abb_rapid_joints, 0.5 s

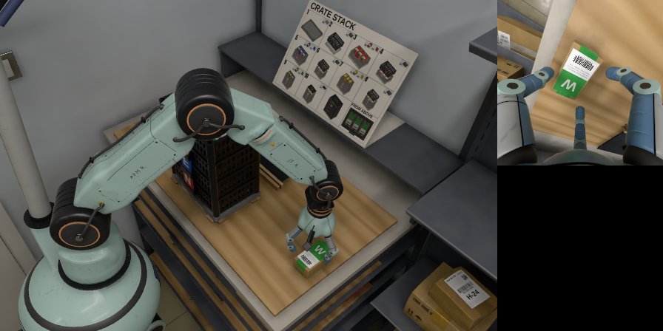R joints 29 38 98 4 40 -123, 453 -256 80, 0 1 -100, -1 100 1, 88, tips 0 -52 147, 45 26 146, -45 26 146. Torso joints 312. Base. Camera -105 -704 1091, 43 55 -71, 79 -61 0
MoveAbsJ [29.2,37.9,97.8,4.3,40.2,-123.2], vmax, fine, tool0;
g_MoveTo 88.1;
Set_thumb [0.0,-52.2,146.8];
Set_index [44.9,25.7,146.4];
Set_middle [-45.1,26.1,146.3];
Set_torso [311.9];
Set_base [0.0,0.0,0.0];

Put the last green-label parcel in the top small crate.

MoveAbsJ [28.9,40.7,98.2,3.7,37.1,-122.1], vmax, fine, tool0;
g_MoveTo 88.8;
Set_thumb [0.0,-52.5,146.0];
Set_index [45.5,26.4,146.4];
Set_middle [-45.4,26.3,146.3];
